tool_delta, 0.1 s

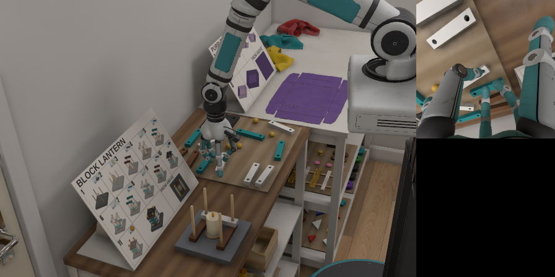R -17 1000 1456, 0 100 0, -97 0 26, 30, tips 0 -23 147, 109 -35 133, 14 19 147, -13 19 147, -112 -36 129. Base. Camera 1074, -3 54 84, 100 5 0

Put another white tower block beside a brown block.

R486502508500500498501i504499496m500500500r500500500l501500501 B500500500
